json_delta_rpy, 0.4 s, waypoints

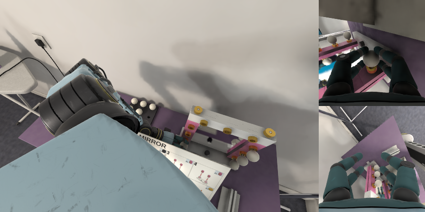R 463 -260 1058, 0 0 -100, -100 9 0, 39, tips 18 -27 131, 19 28 131, -19 27 131, -19 -27 131. L 317 153 806, 55 -65 -53, -19 52 -83, 10, tips 19 12 132, 19 -15 131, -19 -22 131, -19 22 131. Base. Head 52 56. Camera 96 56 1479, 34 44 -83, 79 -61 0

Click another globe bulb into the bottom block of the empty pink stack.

{"right": {"position": {"x": 0.1, "y": 0.0, "z": 0.0}, "thumb": {"thumb_x": -0.2, "thumb_y": -0.2, "thumb_z": 0.1}, "index": {"index_x": 0.0, "index_y": -0.3, "index_z": 0.0}, "middle": {"middle_x": 0.0, "middle_y": 0.3, "middle_z": 0.1}, "ring": {"ring_x": 0.0, "ring_y": -0.4, "ring_z": 0.1}}, "left": {"position": {"x": 0.1, "y": 0.1, "z": 0.0}, "grip": 0.00, "thumb": {"thumb_x": 0.1, "thumb_y": -7.0, "thumb_z": -0.2}, "index": {"index_x": 0.0, "index_y": 9.1, "index_z": -0.4}, "middle": {"middle_x": 0.0, "middle_y": 0.2, "middle_z": 0.0}, "ring": {"ring_x": 0.0, "ring_y": -0.6, "ring_z": -0.2}}, "base": {"forward": 0.2, "left": 0.1, "turn_left": 0.0}, "head": {"pan": -0.2, "tilt": 0.0}}
